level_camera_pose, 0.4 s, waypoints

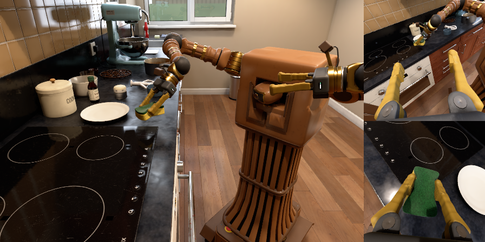R -127 354 814, -58 61 -54, -67 2 75, 39. L 271 212 658, -84 22 49, 50 -4 87, 100. Camera 1350, 0 45 89, 100 1 0
R468588453442561446433502575039 L568553415416522549550496587100

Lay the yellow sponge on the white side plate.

R443589468437560452440501580038 L568553415416522549549496587100
